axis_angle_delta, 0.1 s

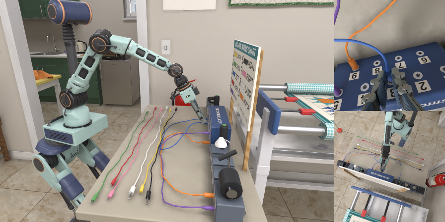R 678 180 120, 48 15 -87, -30 95 0, 11. Base. Camera 918 -838 548, -37 86 -35, 92 39 0

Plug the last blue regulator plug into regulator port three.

position: 1.0 0.3 0.1; rotation: 0.45 -0.89 0.00 0.7; gripper: 0.0
base: 0.0 0.0 0.0
